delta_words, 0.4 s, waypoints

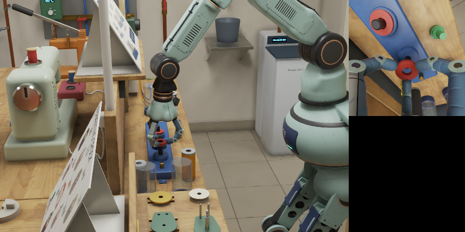R -56 696 1508, -8 100 0, 53 4 -85, 34, tips 0 -26 132, 22 12 132, -21 12 132. Base. Camera 747, -1 37 93, 100 2 0

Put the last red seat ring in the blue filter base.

R right 1 down 6 tipaway 0 close 15t500502499i497498499m504498498 B500500500
